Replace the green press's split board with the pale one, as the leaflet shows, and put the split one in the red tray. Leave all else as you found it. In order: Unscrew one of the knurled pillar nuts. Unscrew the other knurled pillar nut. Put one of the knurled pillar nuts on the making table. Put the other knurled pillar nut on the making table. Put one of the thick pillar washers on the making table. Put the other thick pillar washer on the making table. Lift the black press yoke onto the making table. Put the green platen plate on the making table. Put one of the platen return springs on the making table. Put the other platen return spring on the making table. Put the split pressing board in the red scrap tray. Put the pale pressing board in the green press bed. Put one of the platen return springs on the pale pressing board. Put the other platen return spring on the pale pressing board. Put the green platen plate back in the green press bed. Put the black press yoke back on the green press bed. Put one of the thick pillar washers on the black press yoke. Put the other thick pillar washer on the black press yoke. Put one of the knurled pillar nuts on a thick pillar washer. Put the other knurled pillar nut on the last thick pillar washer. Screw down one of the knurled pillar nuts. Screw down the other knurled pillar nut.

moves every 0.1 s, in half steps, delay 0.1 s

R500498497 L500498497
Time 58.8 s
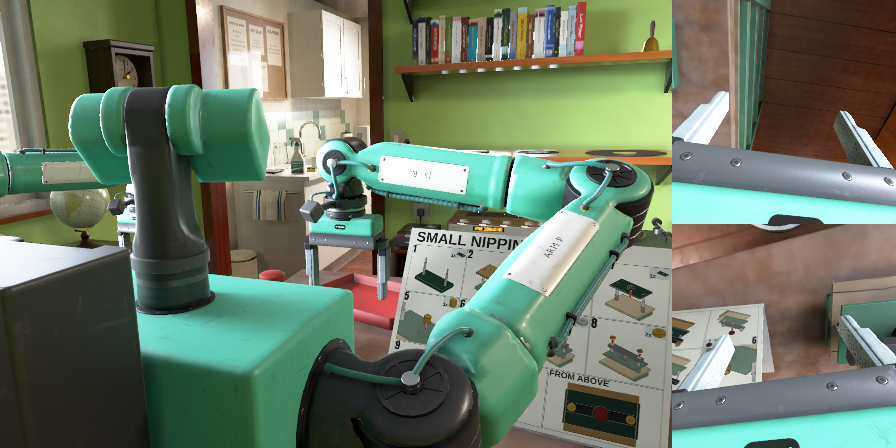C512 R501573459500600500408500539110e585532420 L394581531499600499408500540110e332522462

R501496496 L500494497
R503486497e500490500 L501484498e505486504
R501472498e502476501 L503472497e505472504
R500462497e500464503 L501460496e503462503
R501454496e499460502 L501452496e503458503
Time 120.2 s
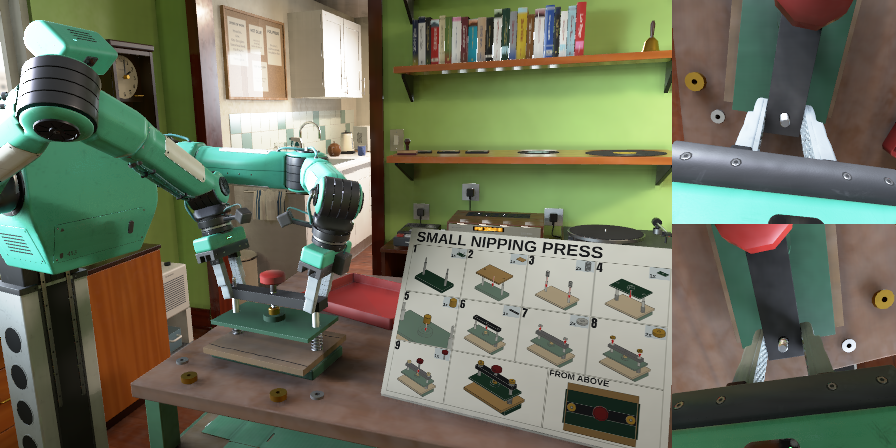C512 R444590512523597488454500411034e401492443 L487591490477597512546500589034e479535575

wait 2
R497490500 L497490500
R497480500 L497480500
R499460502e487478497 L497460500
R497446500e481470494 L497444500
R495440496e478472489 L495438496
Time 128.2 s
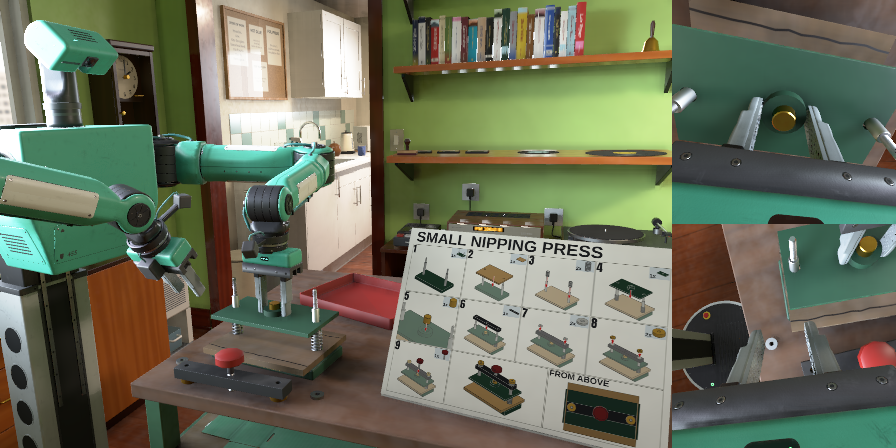C512 R427581494527582551589500453042e352505401 L466596501499600501411499546044e482532592

L497410503
L499420504
L501432517
L502442534
L504456559
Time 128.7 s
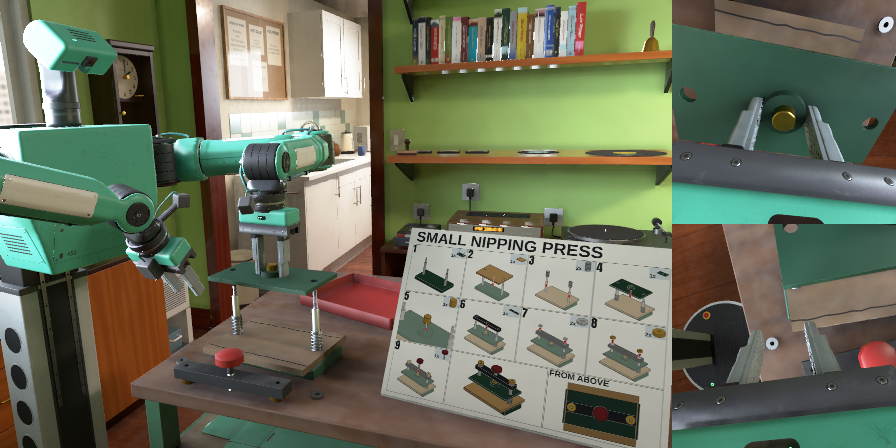C512 R427581493527582551589500453042e352505401 L466575503500600500411500546044e483521596

L506472582e500492574
R497498503500500500500 L510484596e495494591
L509496600e491504596
L507514590e488512587
Re504498501 L507534575e487520573
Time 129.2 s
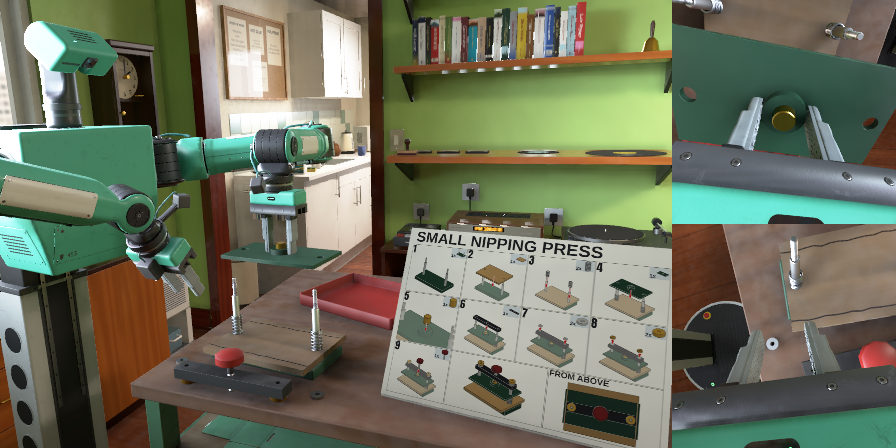C512 R427581494527582551589500453042e352505400 L468572524500600500411500546044e482521616

L506558558e489534559
L503574542e491540537
Re504504501 L498586536e492540528
L499584531e492532522
L498574524
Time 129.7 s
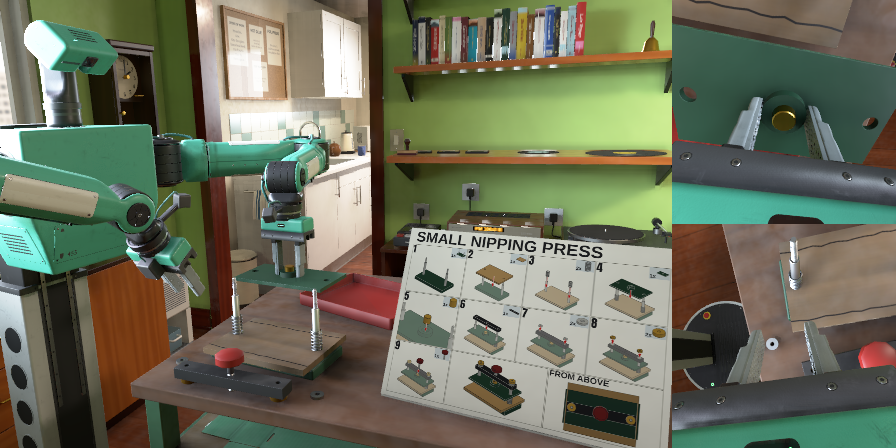C512 R427581494527582551588500453042e352505401 L471592539500600500411500546044e478531632

L498564517
L496554510500502500500
L496544505
L496534502
L497524500
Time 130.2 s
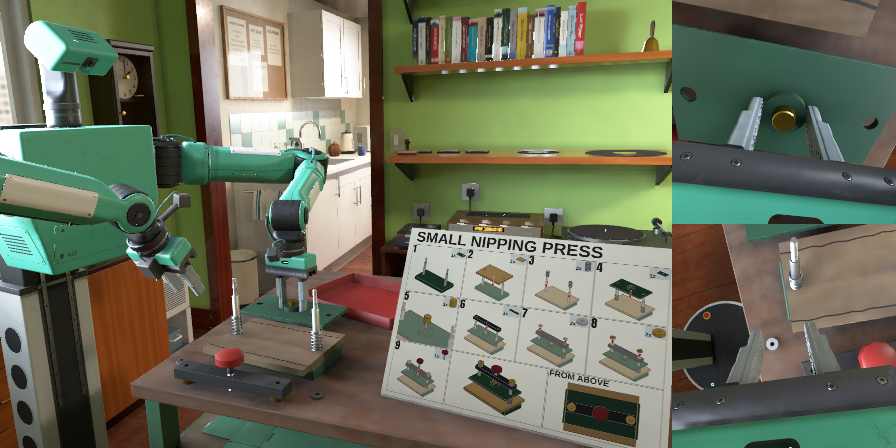C512 R427581494527582551589500453042e352505401 L471613544500600500412500547044e477539635

L497512500
L496502499
L496496499
hold
R497500500
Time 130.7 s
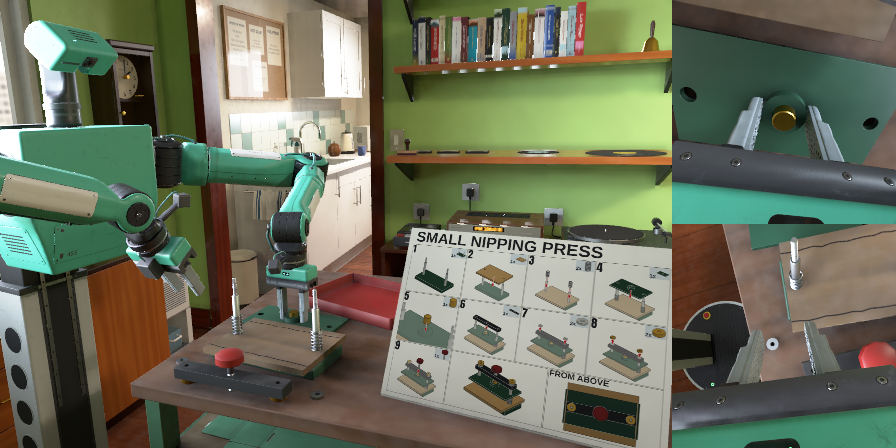C512 R427581494527582551589500454042e352505401 L471618544500600500412500547044e477542634

hold
L497488500
hold
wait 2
L497498500500500500516
hold
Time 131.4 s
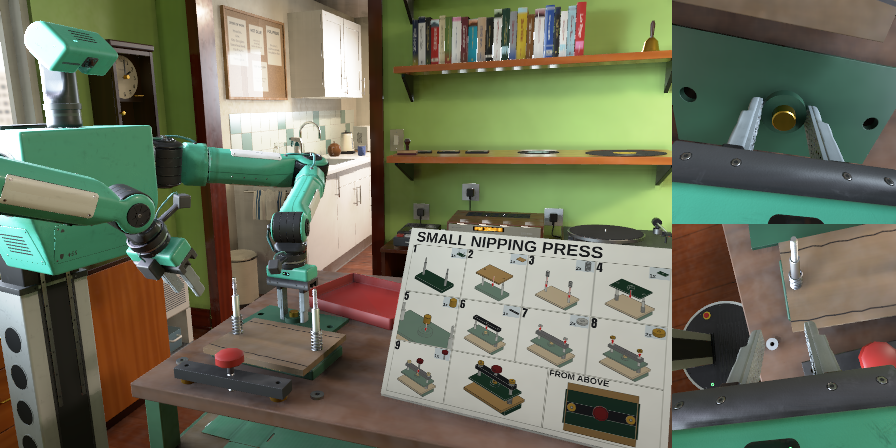C512 R427581494527582551589500453042e352505401 L471618544500600500412500547044e477542634

hold
hold
hold
hold
hold
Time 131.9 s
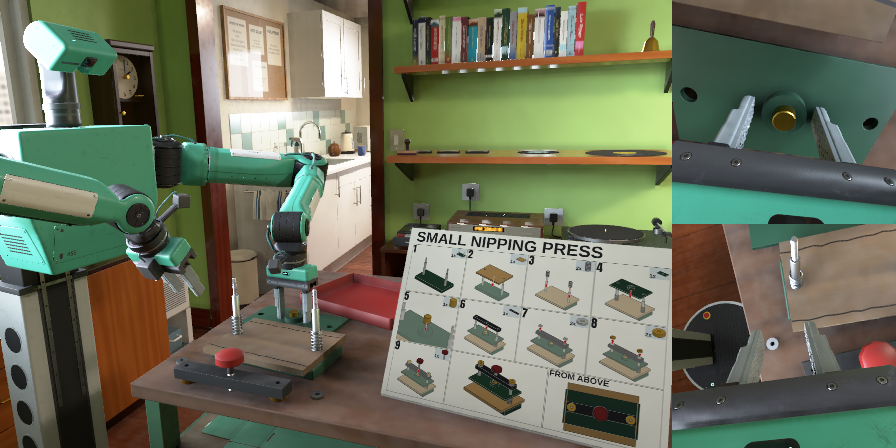C512 R427581494527582551589500453042e352505401 L471618544500600500412500547060e477542634

L497492500
L497480500
R499498502 L498456496
R502498504 L502436489496500502500
R508500512 L511432462486500507500
R517504520 L525440432477500512500
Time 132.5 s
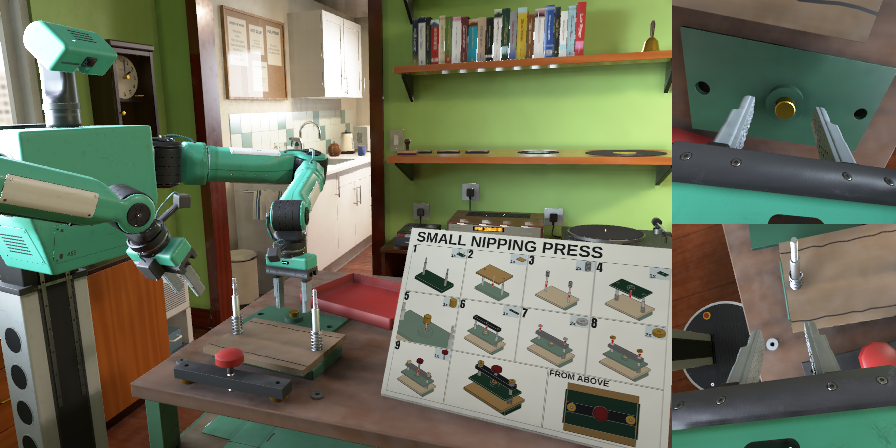C512 R427581494527582551589500453042e353505401 L471610542499600499412500547060e477539635

R527512526 L536448407471500515500
R532518530 L542450393466500518495
R532522533 L543452383462500520500e513512445
R531524532 L544456382462500520493e511516444
R526530528 L539474394463498518500
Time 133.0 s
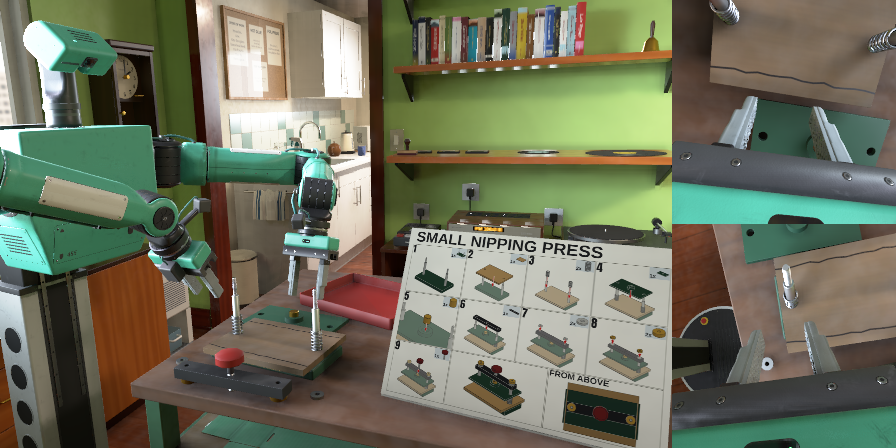C512 R435585501526582551589500454042e365506406 L481595517484594471412499547055e480539625

R523536525e547514525 L533500410468498515494
R516538519 L523516440478500510500
R508532509 L511524469489500504500
R500518503 L502516489494498500500
L497504497
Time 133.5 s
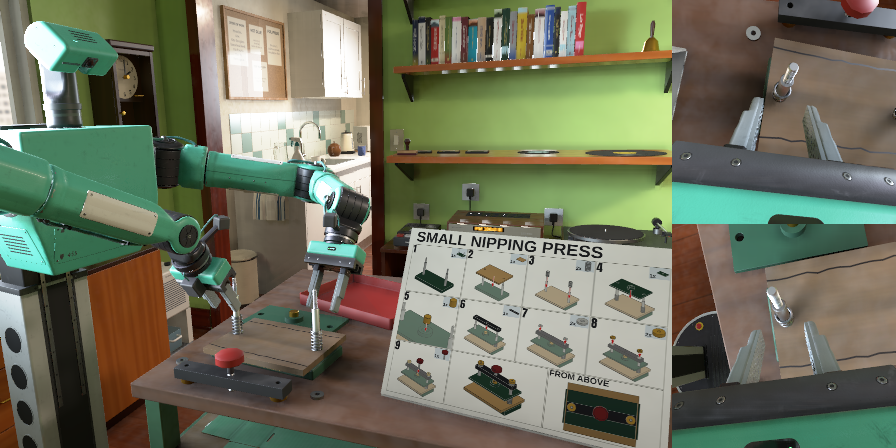C512 R441595507526582551589500454042e376509411 L490595496473582450411499546042e481547614

hold
R497498500500498500500
hold
hold
R500504506 L495506496
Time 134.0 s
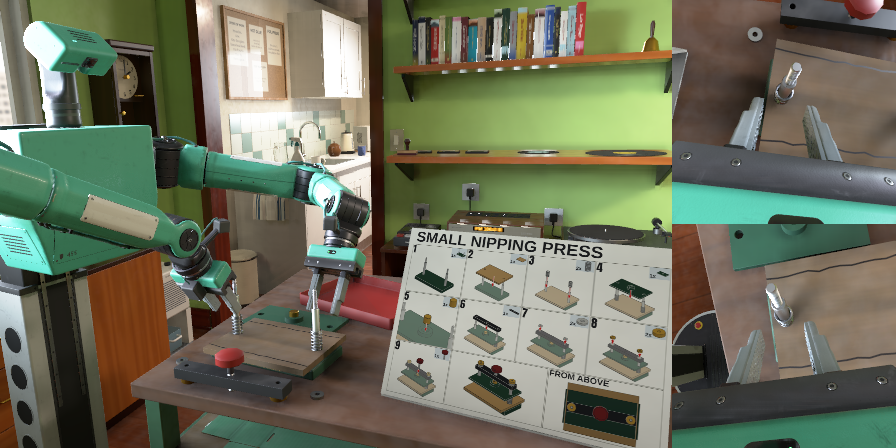C512 R441595507526582551589500454042e376510411 L490596495474582449411500546042e480548614

R502512513 L494512492
R507524519 L492522485500502500500
R512532523 L489532480
R512536523500502500500 L487534478
R509534523e533516523 L486532480
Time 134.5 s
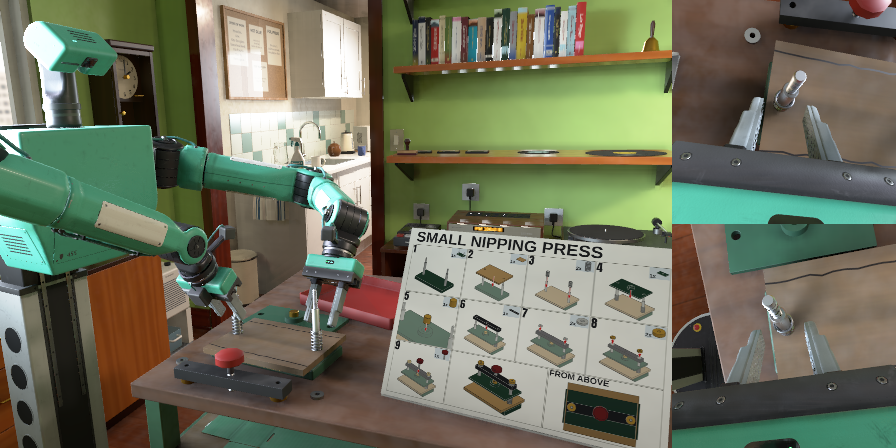C512 R443601511526582551589500454042e381513414 L488602492473582449411500546042e480551610

R506524518 L489524485
R502514510 L492514491
R499506504
hold
hold
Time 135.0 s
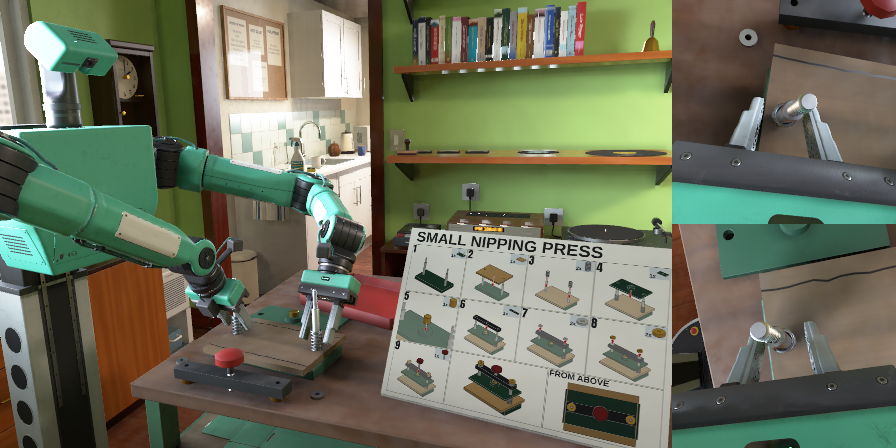C512 R445607514526582551589501454042e387516418 L486607489473582449411500546042e480554607

R497498500500500500476 L497498500500500500476
hold
hold
R499498502
hold
hold
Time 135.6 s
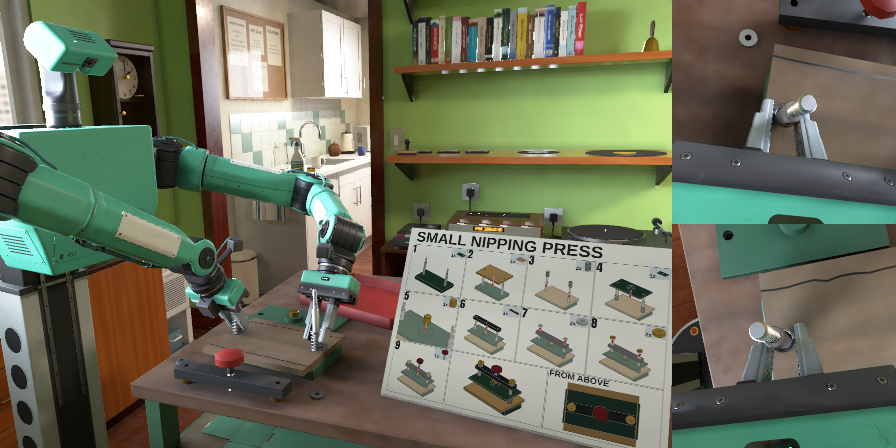C512 R445607514526582551589501454022e387516418 L486607489473582449411500546022e480554607

hold
R497486500 L499486502
R497470500 L499470502
R496450502 L497448500
R497432500 L497432500
R499420502e481460494 L497420500
